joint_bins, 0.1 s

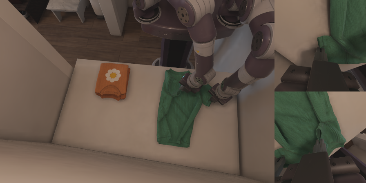R joints -42 38 43 76 -11 38 78, 334 26 61, -10 -24 -97, -43 -86 26, 3. L joints 1 62 1 121 -6 0 -39, 362 196 14, -6 0 -100, -69 -72 4, 3. Torso joints 769. Base. Camera 677 -88 916, -32 -14 -94, -15 98 -9

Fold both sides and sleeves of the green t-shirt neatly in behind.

128 127 130 129 129 122 130 12 128 128 128 128 128 128 128 12 128 128 128 128
